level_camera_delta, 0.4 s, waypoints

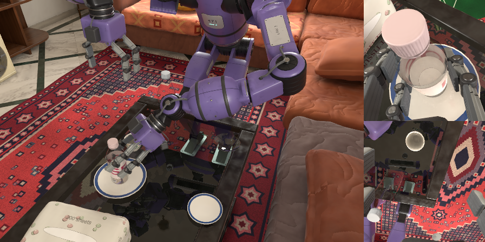R -210 406 744, 0 100 0, -92 0 40, 128. L -207 635 585, -73 57 -38, -46 0 89, 54. Camera 723, 0 63 78, 100 0 0

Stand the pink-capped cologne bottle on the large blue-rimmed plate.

L500501500500500500533
